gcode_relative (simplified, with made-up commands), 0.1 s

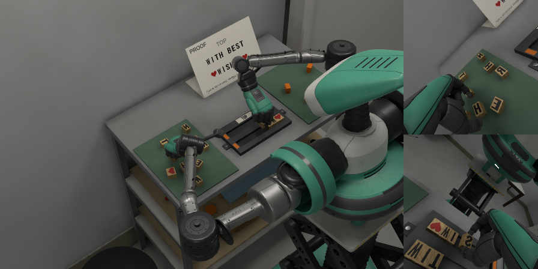R 425 -7 909, 0 0 -100, -100 0 0, 13, tips 16 27 124, 16 65 125, 7 45 63, -10 43 56, -22 41 51. L 460 304 904, 0 1 -100, -98 18 0, 29, tips 15 -16 124, 15 -78 125, 6 -44 74, -10 -40 66, -22 -39 59. Base. Camera -522 901 2315, 55 -38 -75, -61 -79 -5

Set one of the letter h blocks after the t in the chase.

T1 G91 G1 X-0.8 Y-0.7 Z-5.2 A0.0 B0.0 C0.0 S0.0
T2 G91 G1 X0.1 Y0.1 Z-4.7 A0.0 B0.0 C0.0 S25.8
T2 M100 (thumb) 0.0 -3.2 0.0
T2 M100 (index) 0.0 3.2 -0.2
